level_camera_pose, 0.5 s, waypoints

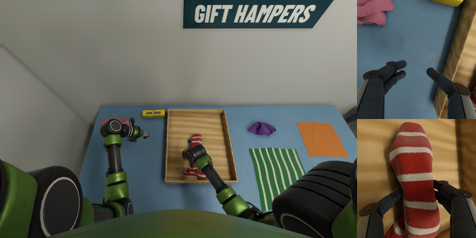R 114 936 282, 40 86 31, 91 -42 0, 46, tips 0 -32 145, 12 30 146, -12 32 146. L -228 821 339, 1 99 17, 99 -3 13, 40, tips 0 29 146, 12 -28 147, -12 -28 147. Base. Head 0 60. Camera 993, 0 87 50, 100 0 0
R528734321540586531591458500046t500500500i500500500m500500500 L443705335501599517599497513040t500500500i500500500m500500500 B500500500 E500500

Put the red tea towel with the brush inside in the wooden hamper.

R512738321521593531598478500031t500517496i500486497m500487497 L443705335501599517599497513041m500499500
